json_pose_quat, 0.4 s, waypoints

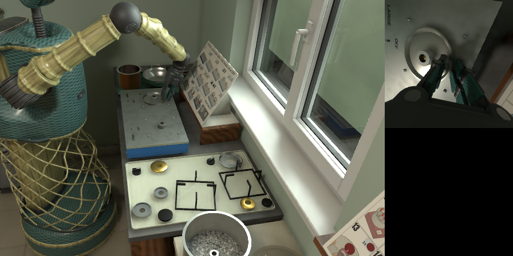R 530 285 108, -32 -11 -94, 84 42 -34, 21. Base. Camera 982 -1243 1006, -16 81 -57, 97 23 5
{"arm": {"position": [0.530, 0.285, 0.108], "rotation": [0.109, -0.522, -0.835, 0.134], "gripper": 0.021}, "base": [0.000, 0.000, 0.000]}

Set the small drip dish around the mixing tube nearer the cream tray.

{"arm": {"position": [0.530, 0.284, 0.126], "rotation": [0.111, -0.521, -0.836, 0.132]}}
